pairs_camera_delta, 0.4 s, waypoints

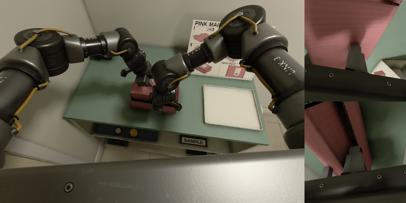R 18 3 728, -12 15 98, -24 95 -17, 0. L -11 -91 755, 29 37 88, 17 -93 33, 0. Base. Camera 730, 0 -49 -87

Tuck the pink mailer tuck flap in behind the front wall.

R: position x=-1 y=+1 z=-2 rotation rx=+3.0 ry=+0.8 rz=+0.2 grip=+1 | L: position x=-2 y=+6 z=+6 rotation rx=-0.4 ry=-0.3 rz=+0.1 | base forward=+0 left=+0 turn_left=+0.0
